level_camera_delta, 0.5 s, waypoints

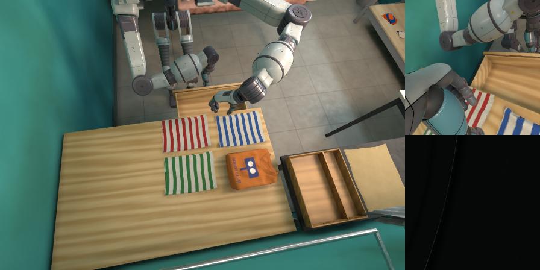R 63 1122 756, 10 74 -67, -12 68 73, 0, tips 20 52 151, 27 66 155, 6 62 153. L 132 851 441, 3 98 -17, 90 -10 -43, 44, tips 21 -26 153, 30 -90 155, 6 -90 155. Base. Camera 1814, 3 94 33, 100 -3 0

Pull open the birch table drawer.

R497496528506500501500t501515494i502479491m501496497 L500499501500500500501t500500500i500501500m500500500 B500500500
